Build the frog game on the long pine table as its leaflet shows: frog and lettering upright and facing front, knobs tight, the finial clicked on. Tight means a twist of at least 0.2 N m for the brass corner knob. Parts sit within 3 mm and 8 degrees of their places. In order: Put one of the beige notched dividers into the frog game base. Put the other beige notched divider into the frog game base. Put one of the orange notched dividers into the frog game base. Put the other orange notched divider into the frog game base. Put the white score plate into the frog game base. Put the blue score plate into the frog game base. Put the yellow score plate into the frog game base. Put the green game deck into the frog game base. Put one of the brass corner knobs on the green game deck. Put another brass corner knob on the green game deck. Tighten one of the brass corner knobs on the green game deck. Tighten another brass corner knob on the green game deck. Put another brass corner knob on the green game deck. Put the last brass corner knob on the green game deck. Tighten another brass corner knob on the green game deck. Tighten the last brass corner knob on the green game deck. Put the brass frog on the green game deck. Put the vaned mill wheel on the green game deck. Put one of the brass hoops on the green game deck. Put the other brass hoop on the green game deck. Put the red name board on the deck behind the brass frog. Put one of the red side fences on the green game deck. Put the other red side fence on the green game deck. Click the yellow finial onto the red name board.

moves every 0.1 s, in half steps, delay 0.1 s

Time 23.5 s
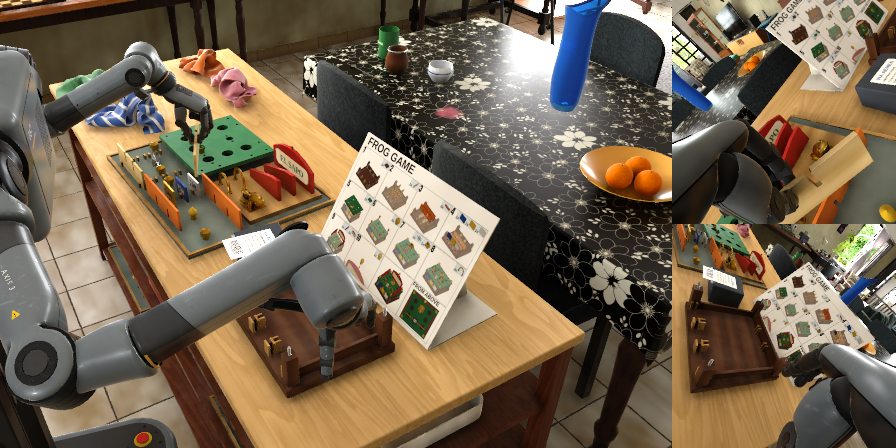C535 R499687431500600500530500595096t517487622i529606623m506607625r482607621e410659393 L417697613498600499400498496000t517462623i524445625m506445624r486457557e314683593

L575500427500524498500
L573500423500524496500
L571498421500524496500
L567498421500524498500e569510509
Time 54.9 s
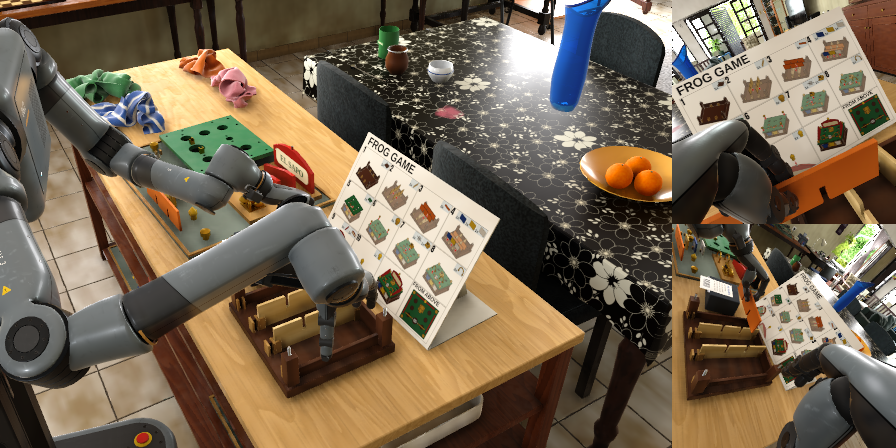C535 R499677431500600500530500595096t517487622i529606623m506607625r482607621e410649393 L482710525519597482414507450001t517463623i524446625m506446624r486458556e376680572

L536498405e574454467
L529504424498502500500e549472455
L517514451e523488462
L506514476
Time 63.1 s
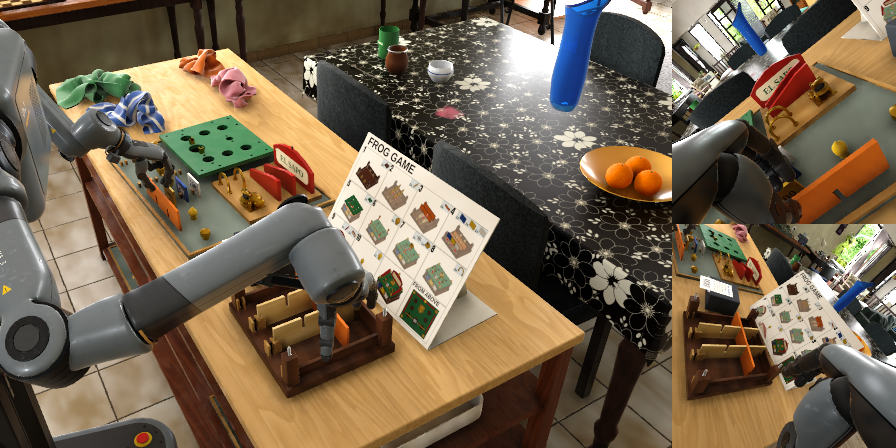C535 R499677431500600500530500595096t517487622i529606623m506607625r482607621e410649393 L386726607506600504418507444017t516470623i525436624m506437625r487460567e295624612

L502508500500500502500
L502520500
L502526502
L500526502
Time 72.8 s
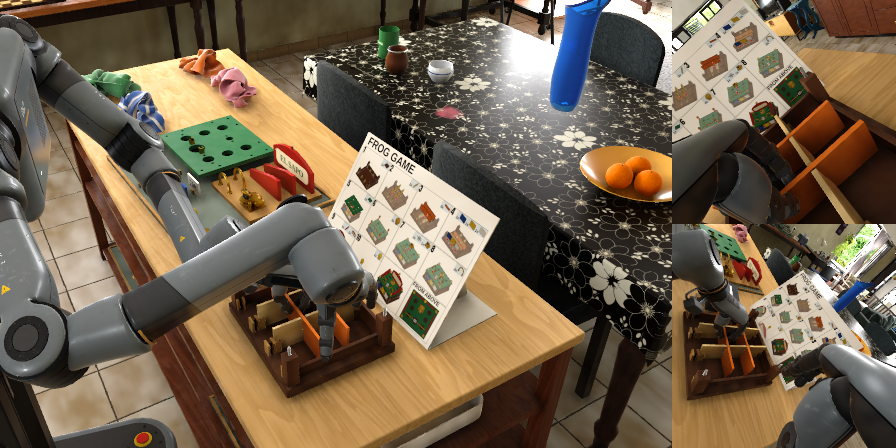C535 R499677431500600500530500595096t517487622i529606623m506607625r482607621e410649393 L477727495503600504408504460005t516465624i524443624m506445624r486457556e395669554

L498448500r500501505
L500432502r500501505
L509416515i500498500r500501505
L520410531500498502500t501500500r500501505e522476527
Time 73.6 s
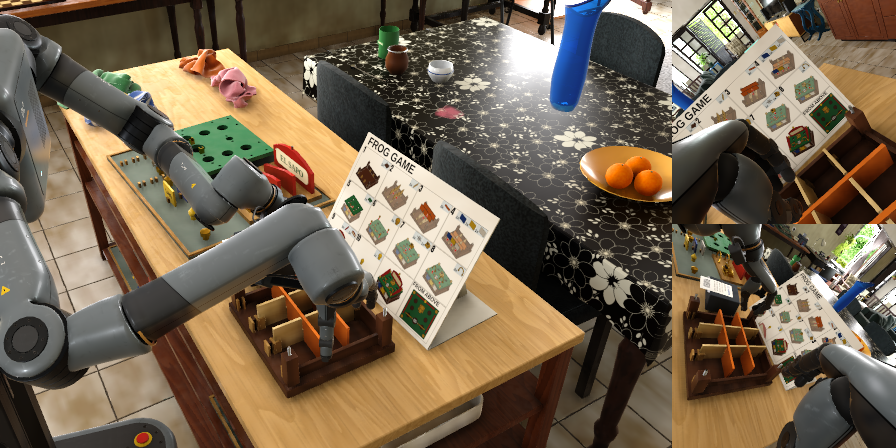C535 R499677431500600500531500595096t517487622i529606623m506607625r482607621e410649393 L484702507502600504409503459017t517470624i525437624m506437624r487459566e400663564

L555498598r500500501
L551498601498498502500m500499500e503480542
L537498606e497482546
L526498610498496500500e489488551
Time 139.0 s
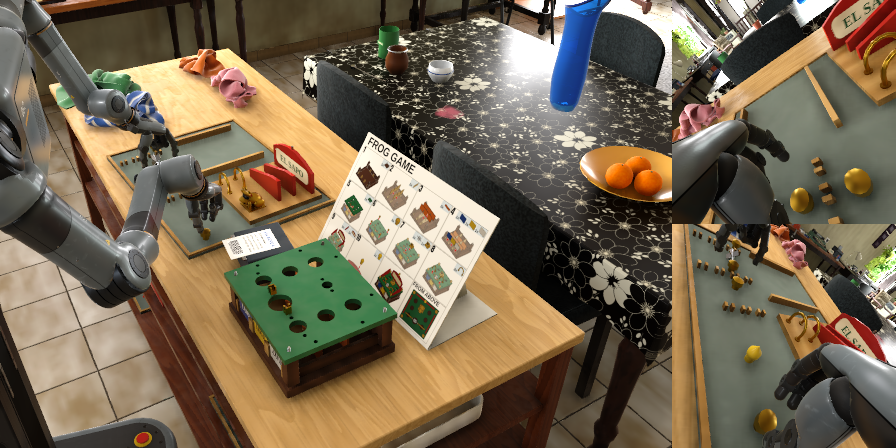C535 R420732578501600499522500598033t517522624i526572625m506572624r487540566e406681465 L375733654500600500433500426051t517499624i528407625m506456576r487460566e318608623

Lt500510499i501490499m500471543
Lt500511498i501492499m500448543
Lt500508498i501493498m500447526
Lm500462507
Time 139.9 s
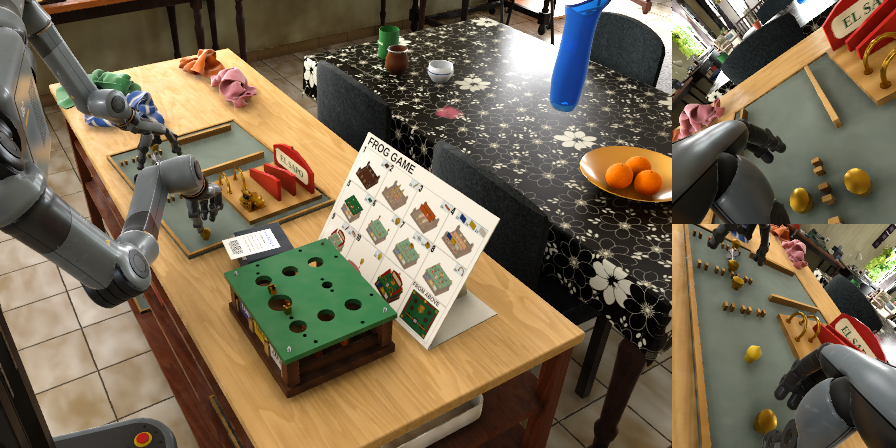C535 R420732578501600499522500598033t517522624i526572625m506572624r487540566e406681465 L375733654500600500433499426096t516513622i529394623m506393624r487460566e318608623

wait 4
Le488510497
Le471516492
Le463522489
Le461524487
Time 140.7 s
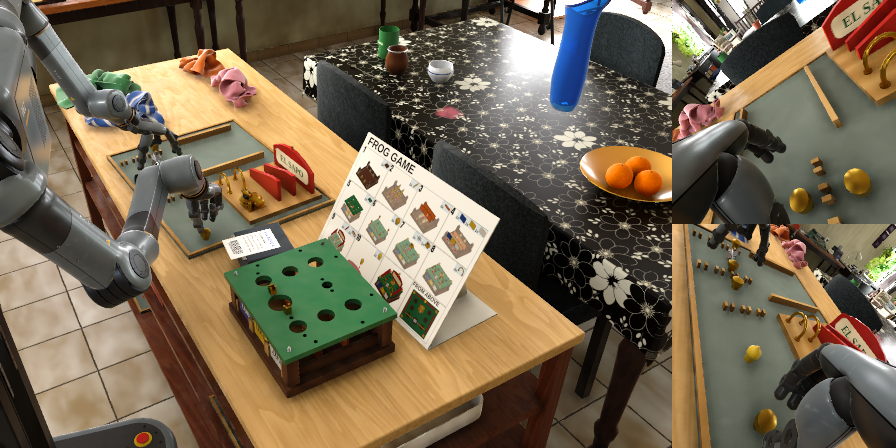C535 R420732578501600499522500598033t517522624i526572625m506572624r487540566e406681465 L376733654499600499433499426096t516513622i529394623m506393624r487460566e313611621

Le461528485
Le461530483
Le461532483
Le460536479
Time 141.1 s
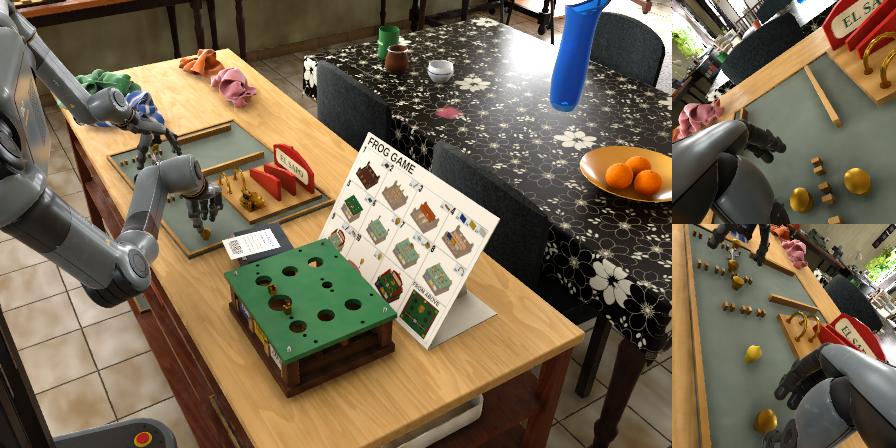C535 R420732578501600499522500598033t517522624i526572625m506572624r487540566e406681465 L376733654499600499433499426096t516513622i529394623m506393624r487460566e305617618

L500500500502500500500e464536478
R500500500 Le466538476
L500498500e464544470
Le466546468
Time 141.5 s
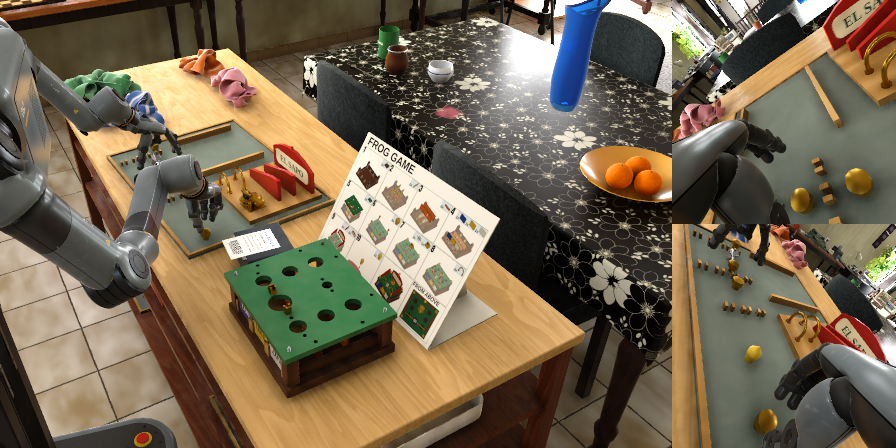C535 R420732578501600499522500598033t517522624i526572625m506572624r487540566e406681465 L375733654500600500433499426096t516513622i529394623m506393624r487460566e297626612

L500500500e470546468
Le471552464
L500498500e478546465
hold
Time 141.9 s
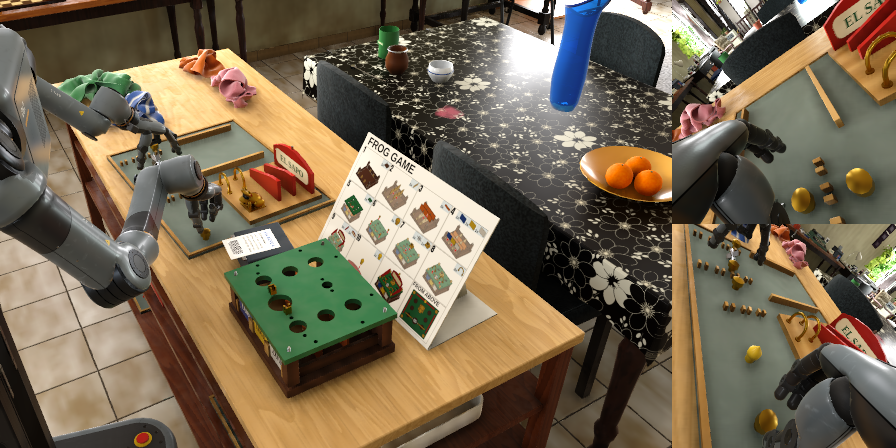C535 R420732578501600499522500598033t517522624i526572625m506572624r487540566e406681465 L376733654500600500433499426096t516513622i529394623m506393624r487460566e292633607

L498500500
hold
hold
hold
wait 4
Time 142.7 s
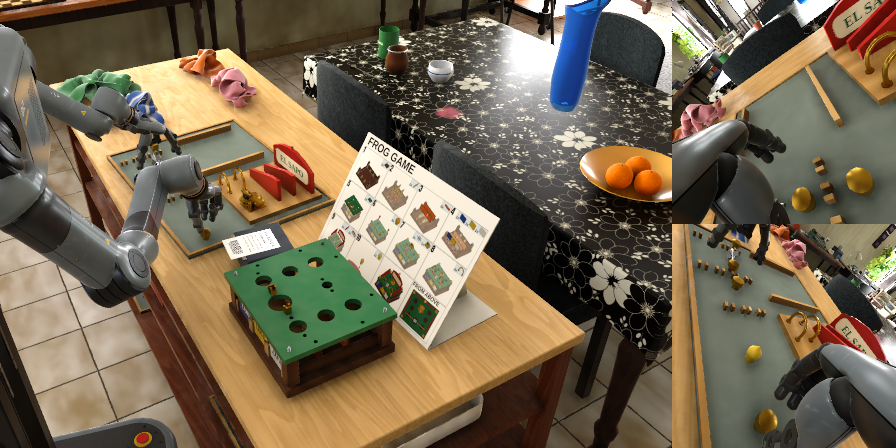C535 R420732578501600499522500598033t517522624i526572625m506572624r487540566e406681465 L375733654500600500433500426096t516513622i529394623m506393624r487460566e290636605

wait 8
R496514500502498500500 L500502500t500491502i499506501m500503500
R494528500 L500502498t500485502i499512501m500509500
R496534500 L500502498t500482502i499515501m500513500
R498532500 L500502498500498500500t500486500i499513500m500513500
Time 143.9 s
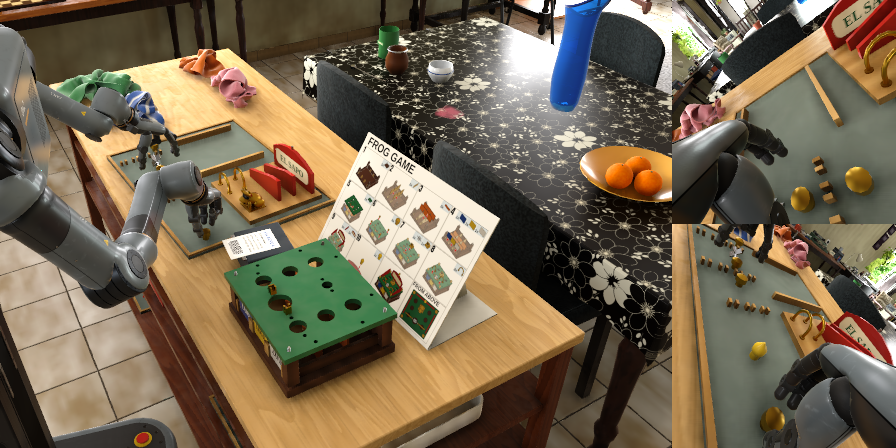C535 R419737578501600500521500598033t517522624i526572625m506572624r487540566e405681465 L375734654499600500432500426080t517500624i528406625m506402624r487460566e290637605

R500520500 L502504498t500488500i499513500m500513500
R500506500 L502504498t500487500i499512500m500512500
Lt500490500i499512500m500512500
L500502500i499511500m500512500
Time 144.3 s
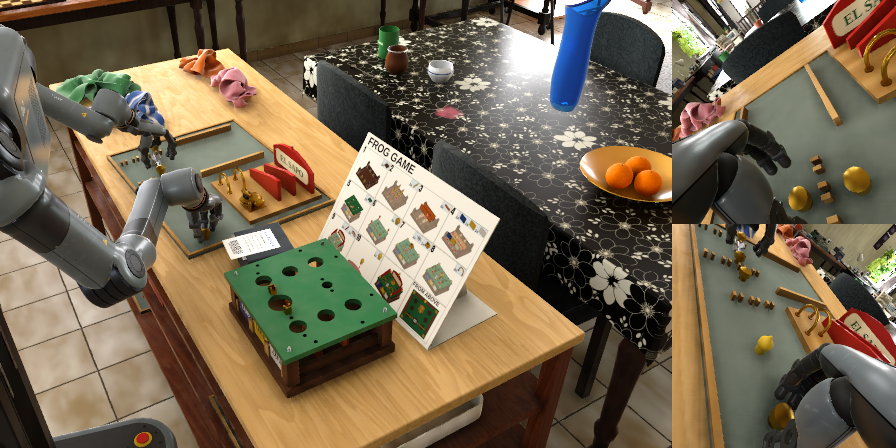C535 R419740578501600500521500598033t517522624i526572625m506572624r487540566e404681466 L375734654499600500433500426049t517484624i526421625m506417624r487460566e290638604

L500504498t500497500i500505500m500511500
L500504498t500498500i500504500m500505500
L500510498t500497500m500504500
L502518498t500496500
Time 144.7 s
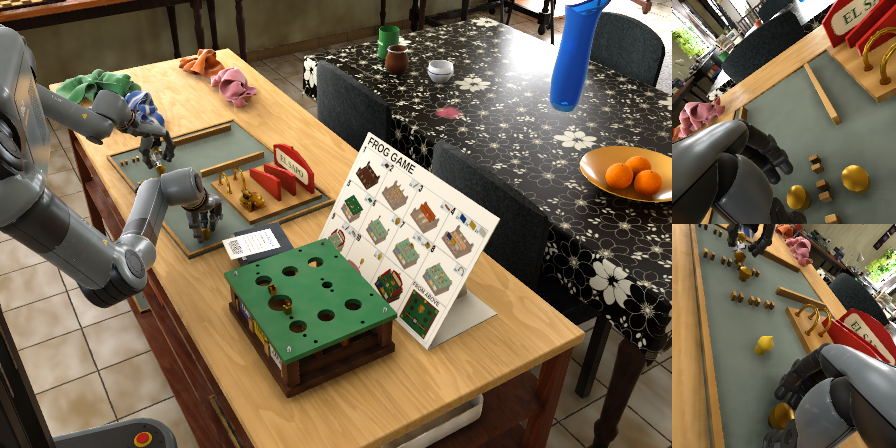C535 R419740578501600500521500598033t517522624i526572625m506572624r487540566e404681466 L375736654499600500433500426038t517481624i526428625m506427624r487460566e291639604

L502524498i500502500
L500526500t501487498i499507499m500506499r500500498
L498520498t500497500i500502500m500501500r500500501
L500506500t500501500i500498500m500499500r500500501
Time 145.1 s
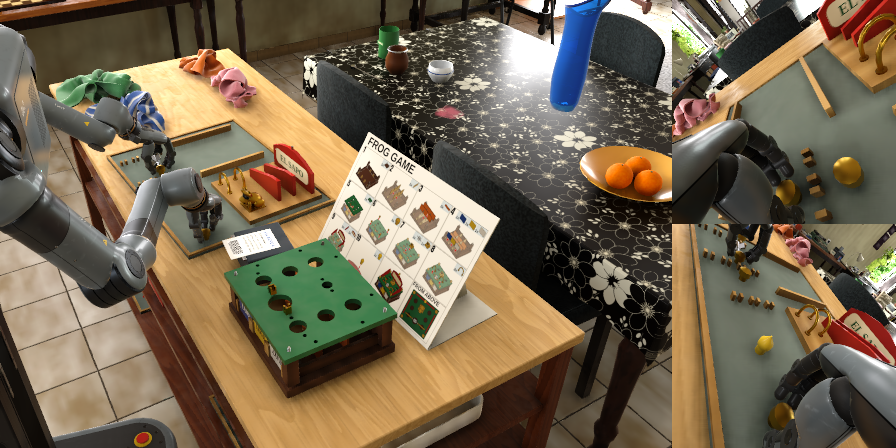C535 R419740578501600500521500598033t517522624i526572625m506572624r487540566e404681466 L376741653500600500433499426024t517472623i525433624m506431624r487460566e292644603

Lr500500501
Lt500504500
Rt500504500i500497500m500497500 Lt500498500i500503500m500502500
Rt500506500i500495500m500495500 Lt500495500i500504500m500504500
Rt500506500 Li500504500m500504500
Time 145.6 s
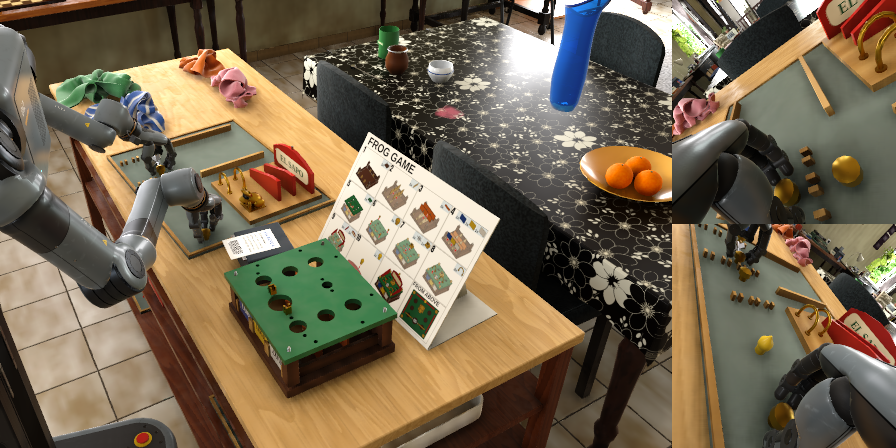C535 R419740578501600500521500598030t517524624i526570625m506570624r487540566e404681466 L376741653500600500433500426030t517476623i526430624m506429624r487460567e292644603

Rt500505500i500495500m500495500 Lt500496500i500504500m500504500
Rt500505500i500495500m500495500 Lt500497500i500504500m500504500
Rt500500499i500495500m500495500 Lt500497500i500504500m500504500
Rt500504499i500499500m500499500 Lt500502500i500499500m500504500
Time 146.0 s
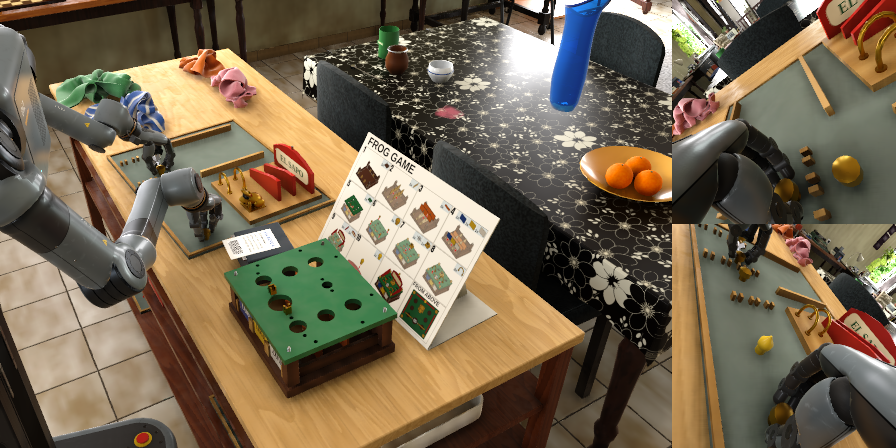C535 R419740578501600500521500598021t517529624i525565625m506566625r487540566e404681466 L376741653500600500433500426022t517472623i525434625m506434624r487460567e292644602

Rt501512497i500496499m500496498r500500498 Lt500497499i500501499m500501499
Rt502520494i500494498m500494497r500500497 Lt501489497i500505498m500504498r500500498
Rt502521493i499491497m500491496 Lt501485496i499507498m500504498r500500497
Ri499490497m500490496r500500497 Lt501489497i500505499
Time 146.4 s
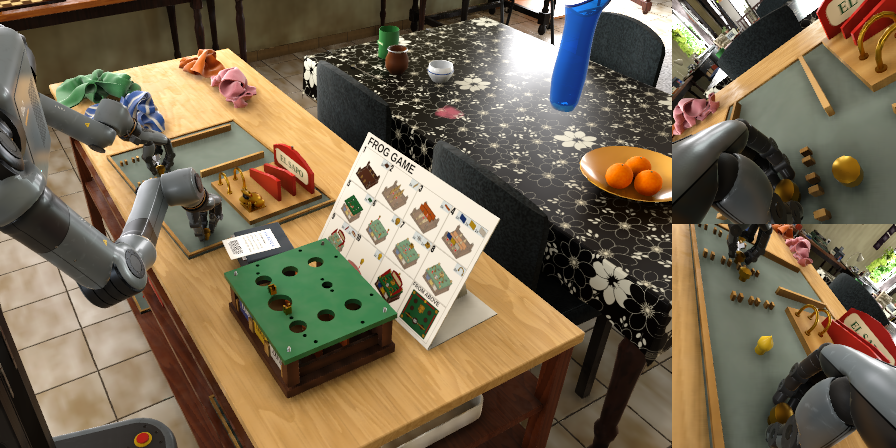C535 R419740578501600500521500598018t517531623i525565625m506565625r487540564e404681466 L376741653499600500433500426019t517471623i525435624m506435624r487460566e292644602

Rt502519494r500500497 Lt501488497i499506499m500505498r500500497
Lr500500497
Rr500500497 Lt501488497i499507498m500506498
Lt501487497r500500497
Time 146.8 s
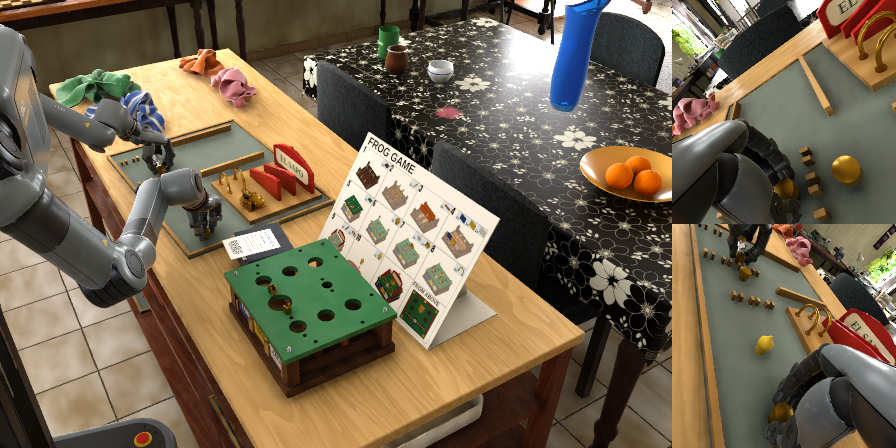C535 R419740578501600500521500598018t517531623i525564625m506565625r487540561e404681466 L376741653500600500433500426018t517470623i525435624m506435624r487460562e292644602

R500496500 L500496500t501486496i499508498m500507498
R500482500r500501498 L500482500r500500497
R500462500 L502466496r500499497
R500436498 L510452477t502485496m500507497
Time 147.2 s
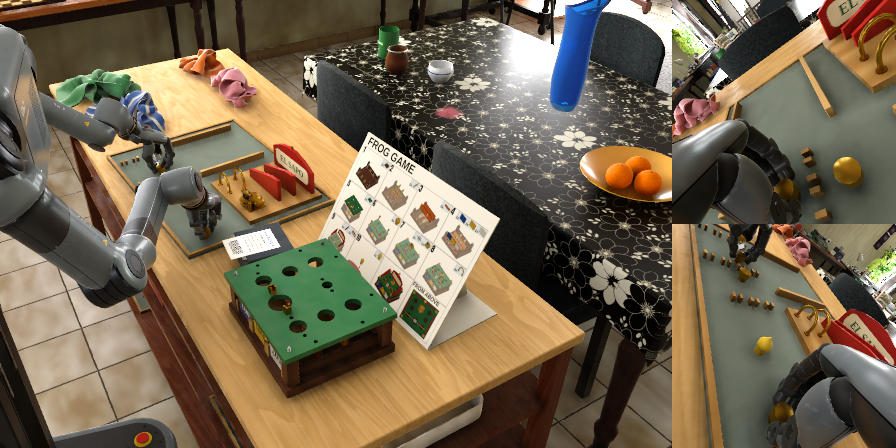C535 R419738578501600500521500598018t517531623i525564625m506565625r487541559e404681465 L376739654499600500433500426018t517470623i525436624m506436624r487460559e291642603

R504414496r500501499 L521448456t502484495i499509498m500508497
R519410483 L533462432t502482494i499510497r500499499e492490497
R536416467 L544476415500502500500r500498499e498508494
R557440450e547482457 L548484408e501524492
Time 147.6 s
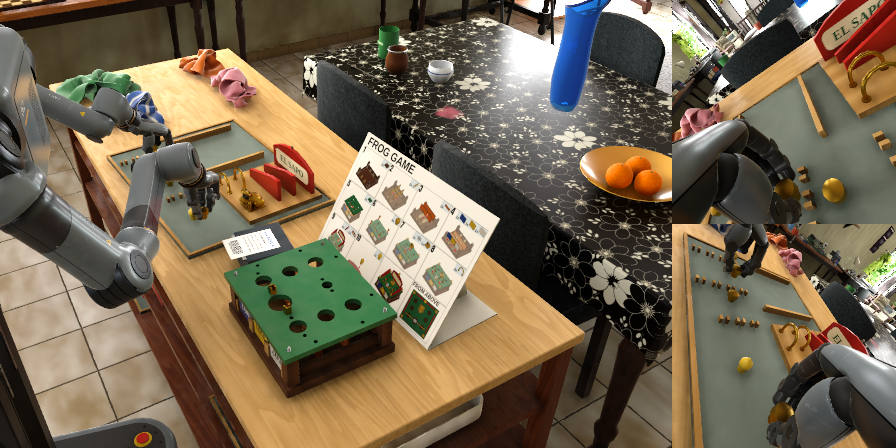C535 R421719575501600501521499598017t517531623i525564625m506565625r487542557e410680461 L381729642500600500433500426017t517470623i525436625m506436624r487458557e289638602

R572464439500502500500e548480443 L548486408500502500500m500509497e508530493
R579480430 L548486408e514534495
R579488428500502500500 L548486408498502500500e518538497
R577496430 L548486408e524542498
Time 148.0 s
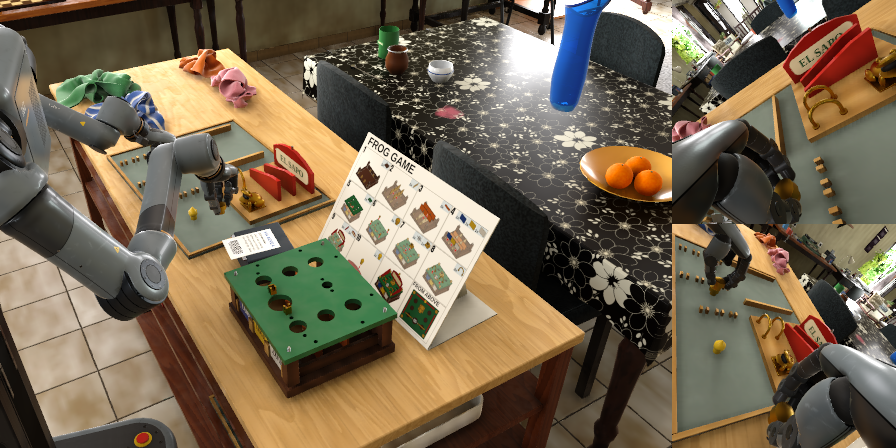C535 R437712562501600501522499598017t517531623i525564625m506565625r487542557e418676448 L392726622500600500432500427017t517470623i525436625m506436624r486457556e291646601

R577498430498502502500 L548486408500502500500e530546498
R579496430 L548486410500502500500e536550496
R579496430500502500500 L546486409e540556493
R579496428 L546486409498502500500e547560489
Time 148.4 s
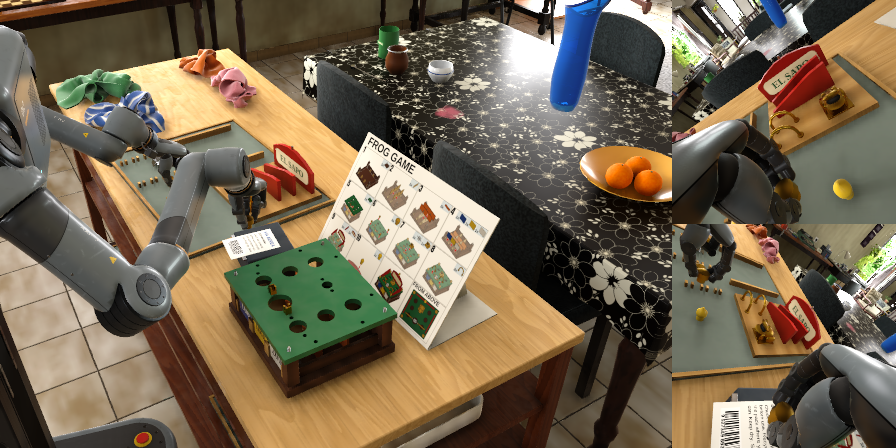C535 R454711546501600501523499597017t517531623i525564625m506565625r487542557e421671436 L402723601500600500431500427017t517470623i525436625m506436625r486457556e299658599

R579498428500502500500 L548486408e553562484
R579496430 L548486408500502500500
R579496430498502500500 L548486408500502500500
R579496430 L548486408
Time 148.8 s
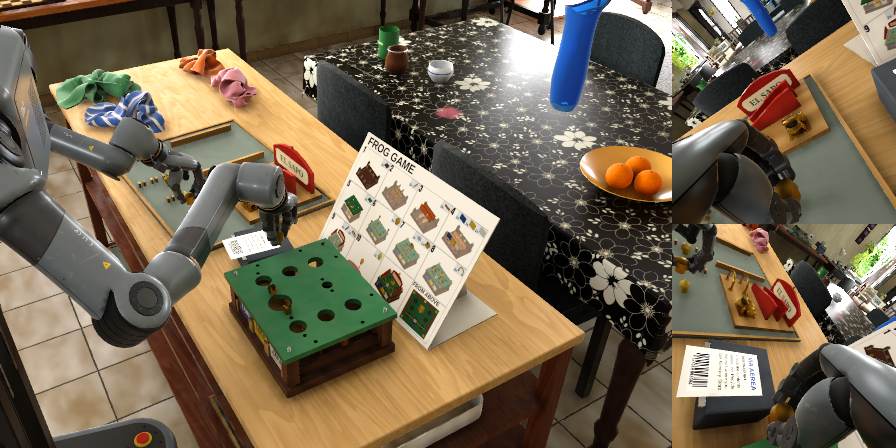C535 R472710530501600501525499597017t517531623i525564625m506565625r487542557e424666427 L412720581500600501430500428017t517470623i525436625m506436625r486457556e312672594

R577498430500502500500 L546486409498502500500e574552467
R577498428 L546486409498504500500
R577496428500502500500 L548486408
R577496430500504500500 L548486410
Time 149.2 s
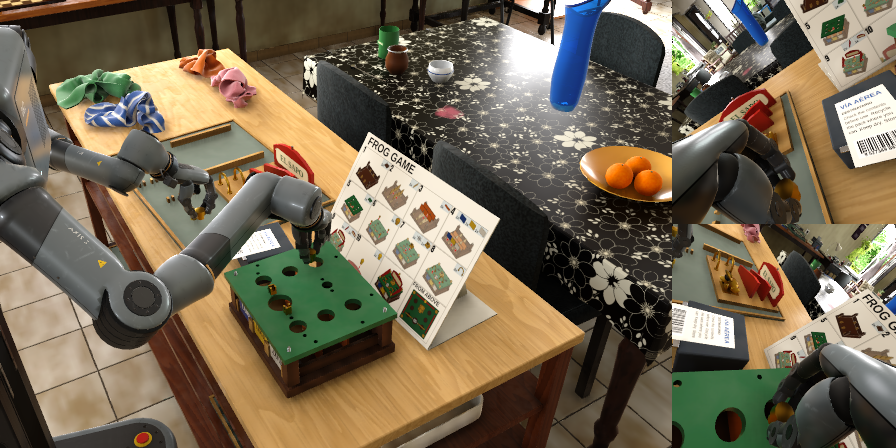C535 R487710516501600500526499597017t517531623i525564625m506565625r487542557e426662423 L421717563500600500429500429017t517470623i525436625m506436625r486457556e324681588

R579496430 L546486409500502500500
R577496430 L546486409e581522448
R577496430500502500500 L548486408498502500500
R575496431 L548486410498502500500
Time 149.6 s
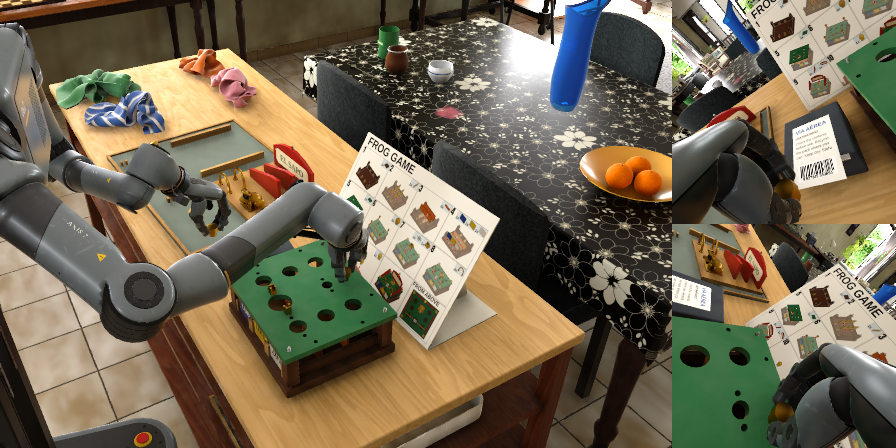C535 R506709498500600501527499596017t517531623i525564625m506565625r487542557e431655422 L433713540500600501428500430017t517470623i525436625m506436625r486457556e346688572

R572498435 L546486411
R553508452 L544486411500502500500
R532514474500502498500 L542486415e564490443
R513510489 L532498438
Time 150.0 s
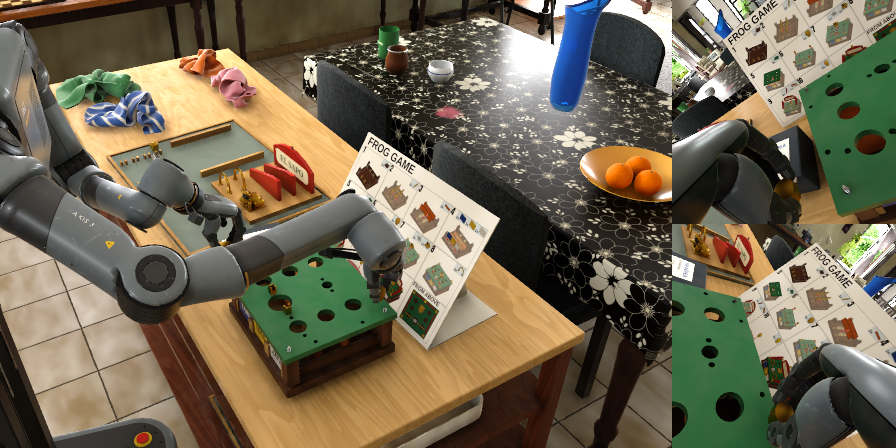C535 R520711486500600501528499596018t517531623i525564625m506565625r487542557e435652427 L443710520499600501427500431017t517470623i525436625m506436625r486457556e361688558

L520510465
L507510483t503483495m500509496
R498498500
hold
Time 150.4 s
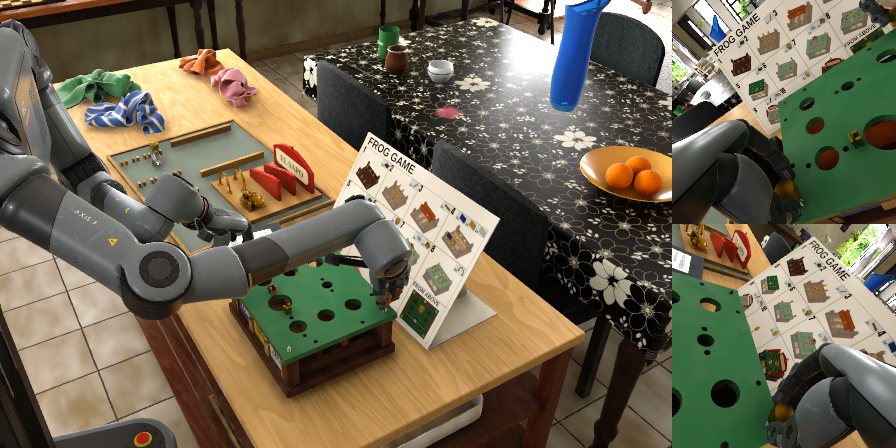C535 R521711485501600501529499596018t517531623i525564625m506565625r487542557e435652427 L447712512499600501427500431017t517470623i525436625m506436624r486457556e364687554

hold
R500504500502500500500 L496506500500500496500
R500510500506500498500 L494510498502500494500
R500510500 L494510498
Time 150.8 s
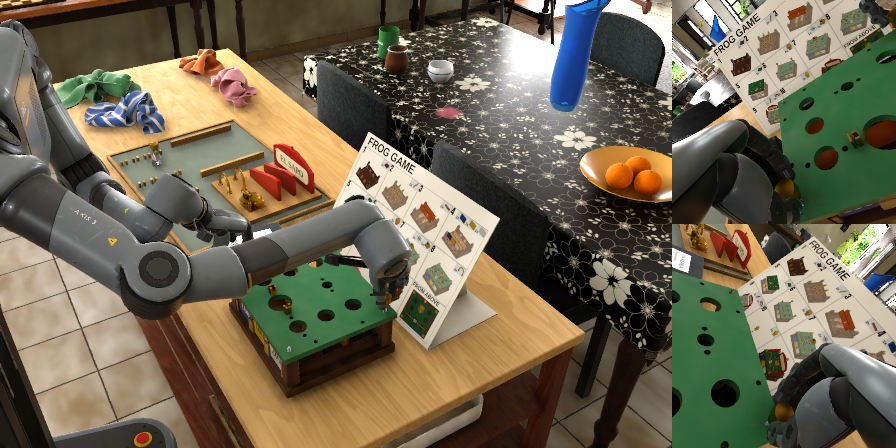C535 R521712485501600502529498596018t517531623i525564625m506565625r487542557e435653427 L446713512501600501427501431017t518470623i525436624m506436624r486457556e363687555

R500508500 L498508500500500498500
R500506500t502518494i499489496m500489495r500501499 L500508502
R500508500 L500508502
L498504500
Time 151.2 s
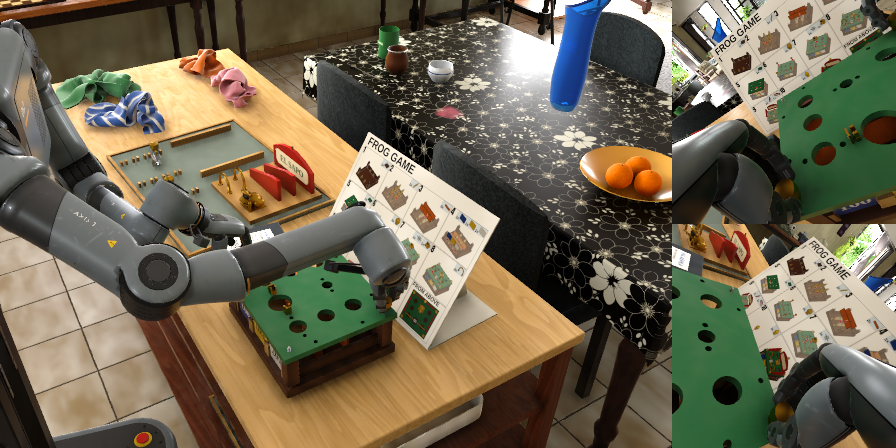C535 R521714485502600503529497596017t517531623i525564624m506565624r486543557e435653427 L446714512503600501427503431017t518470623i525436624m506436624r486457556e362688555

hold
L500504500
hold
R500502500500504500500 L500504500500504500500
R500504500500524500500 L498504500500524500500t501483495m500508497
